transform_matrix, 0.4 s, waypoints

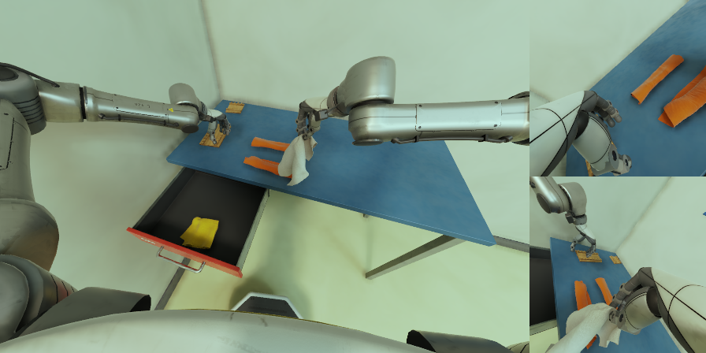R 587 -67 406, 10 5 -99, 86 49 11, 0, tips 18 45 133, 26 60 135, 7 61 135, -11 55 132. L 731 264 261, -2 1 -100, -93 37 2, 59, tips 12 -13 134, 25 -89 136, 6 -89 135, -12 -89 131. Base. Head 6 50. Camera 133 9 739, 64 7 -77, 11 -99 0
right matrix: -0.496 0.863 0.098 0.587 0.868 0.493 0.050 -0.067 -0.005 0.110 -0.994 0.406; gripper: 0.000; thumb: 0.018 0.045 0.133; index: 0.026 0.060 0.135; middle: 0.007 0.061 0.135; ring: -0.011 0.055 0.132
left matrix: -0.368 -0.930 -0.018 0.731 -0.930 0.368 0.007 0.264 0.001 0.019 -1.000 0.261; gripper: 0.059; thumb: 0.012 -0.013 0.134; index: 0.025 -0.089 0.136; middle: 0.006 -0.089 0.135; ring: -0.012 -0.089 0.131
base: 0.000 0.000 0.000
head: 0.106 0.874

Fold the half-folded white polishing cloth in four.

right matrix: -0.593 0.801 0.075 0.621 0.805 0.591 0.058 -0.134 0.002 0.095 -0.995 0.406; gripper: 0.001; thumb: 0.019 0.058 0.128; index: 0.024 0.051 0.132; middle: 0.006 0.058 0.133; ring: -0.011 0.056 0.132
left matrix: -0.368 -0.930 -0.019 0.731 -0.930 0.368 0.008 0.265 -0.001 0.020 -1.000 0.261; gripper: 0.060; ring: -0.012 -0.090 0.131
base: 0.000 0.000 0.001
head: 0.107 0.874
